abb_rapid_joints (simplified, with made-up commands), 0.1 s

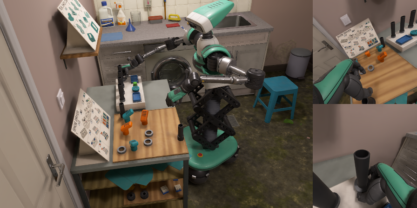R joints 62 45 -66 88 26 -56 108, 670 -209 81, 39 41 -82, 72 -69 0, 31, tips 15 15 125, 15 78 125, 6 43 73, -10 40 66, -21 39 59. L joints 94 124 -80 130 102 -57 10, 336 421 231, 1 -20 -98, -100 -3 0, 29, tips 15 -16 125, 15 -77 126, 7 -44 74, -10 -41 66, -21 -39 59. Torso joints 258. Base. Camera 503 1637 1118, -4 -81 -58, -99 9 -6
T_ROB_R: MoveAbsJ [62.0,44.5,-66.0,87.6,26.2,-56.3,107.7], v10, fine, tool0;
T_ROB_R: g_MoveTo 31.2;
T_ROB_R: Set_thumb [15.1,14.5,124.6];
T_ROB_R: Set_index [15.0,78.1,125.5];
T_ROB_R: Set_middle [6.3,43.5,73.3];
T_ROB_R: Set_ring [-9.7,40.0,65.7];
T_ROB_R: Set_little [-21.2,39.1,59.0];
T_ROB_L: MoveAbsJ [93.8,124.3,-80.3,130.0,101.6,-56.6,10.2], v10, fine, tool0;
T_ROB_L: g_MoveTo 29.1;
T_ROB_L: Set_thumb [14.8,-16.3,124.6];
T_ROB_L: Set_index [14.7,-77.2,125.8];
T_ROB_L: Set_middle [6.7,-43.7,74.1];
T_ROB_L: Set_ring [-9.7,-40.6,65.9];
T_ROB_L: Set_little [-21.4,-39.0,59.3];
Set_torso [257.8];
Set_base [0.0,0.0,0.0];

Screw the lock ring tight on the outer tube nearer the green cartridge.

T_ROB_R: g_MoveTo 15.4;
T_ROB_R: Set_thumb [18.1,44.5,116.6];
T_ROB_R: Set_index [19.0,47.1,116.5];
T_ROB_R: Set_middle [6.3,43.4,71.0];
T_ROB_R: Set_ring [-9.7,40.0,63.1];
T_ROB_R: Set_little [-20.2,39.1,56.0];
T_ROB_L: g_MoveTo 29.4;
T_ROB_L: Set_thumb [14.9,-16.3,124.6];
T_ROB_L: Set_middle [6.7,-43.7,74.2];
T_ROB_L: Set_ring [-9.8,-40.7,66.0];
T_ROB_L: Set_little [-21.5,-38.9,58.6];
Set_base [0.0,-0.1,0.0];
